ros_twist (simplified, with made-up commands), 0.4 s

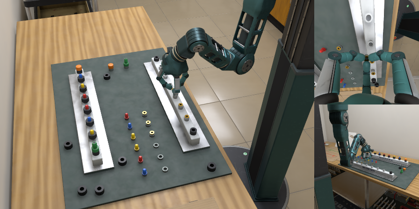R 375 104 969, 0 0 -100, -92 38 0, 11, tips 0 -13 136, 12 7 137, -12 7 137. Base. Camera 468 1140 1804, -2 -75 -66, -100 3 0

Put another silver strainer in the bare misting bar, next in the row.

twist: {linear: {x: -0.018, y: -0.047, z: 0.001}, angular: {x: 0.00, y: 0.00, z: -0.01}}
gripper: {position: 0.000}
thumb: {thumb_x: 0.000, thumb_y: 0.000, thumb_z: 0.000}
index: {index_x: 0.000, index_y: 0.000, index_z: 0.000}
middle: {middle_x: 0.000, middle_y: 0.000, middle_z: 0.000}
cmd_vel: {linear: {x: 0.000, y: 0.000}, angular: {z: 0.000}}
